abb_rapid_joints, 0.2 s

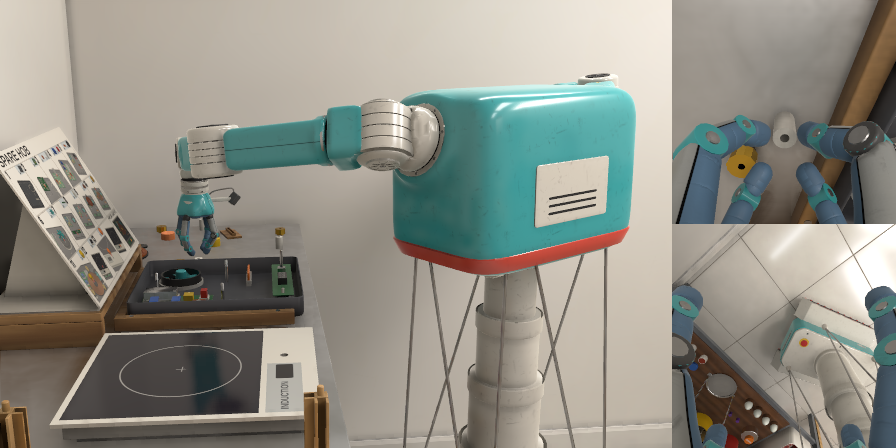R joints 71 77 -69 121 -88 83 81, 391 -302 927, -1 1 -100, -93 37 1, 126, tips 0 -73 123, 72 0 123, 0 72 123, -72 0 123. L joints 70 53 -68 62 -94 82 -128, 576 377 854, 0 0 -100, -86 -50 0, 29, tips 0 21 123, 21 0 123, 0 -21 123, -21 0 123. Torso joints 420. Base. Camera -899 1040 1296, 79 -56 -24, -58 -82 0
T_ROB_R: MoveAbsJ [71.2,76.5,-68.6,121.0,-87.9,83.3,81.3], vmax, fine, tool0;
T_ROB_R: g_MoveTo 126.1;
T_ROB_R: Set_thumb [0.0,-72.6,123.2];
T_ROB_R: Set_index [72.4,0.0,123.3];
T_ROB_R: Set_middle [0.0,72.4,123.3];
T_ROB_R: Set_ring [-72.4,0.0,123.3];
T_ROB_L: MoveAbsJ [69.5,53.0,-67.9,61.9,-93.8,82.5,-127.7], vmax, fine, tool0;
T_ROB_L: g_MoveTo 28.8;
T_ROB_L: Set_thumb [0.0,21.3,122.9];
T_ROB_L: Set_index [21.1,0.0,123.1];
T_ROB_L: Set_middle [0.0,-20.9,123.1];
T_ROB_L: Set_ring [-21.4,0.0,123.2];
Set_torso [420.1];
Set_base [0.0,0.0,0.0];

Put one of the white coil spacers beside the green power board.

T_ROB_L: MoveAbsJ [68.2,51.9,-68.3,60.7,-94.4,80.6,-128.2], vmax, fine, tool0;
T_ROB_L: Set_thumb [0.0,21.7,122.9];
T_ROB_L: Set_index [21.5,0.0,123.2];
T_ROB_L: Set_middle [0.0,-21.2,123.2];
T_ROB_L: Set_ring [-21.7,0.0,123.3];
Set_base [-0.2,0.0,0.0];
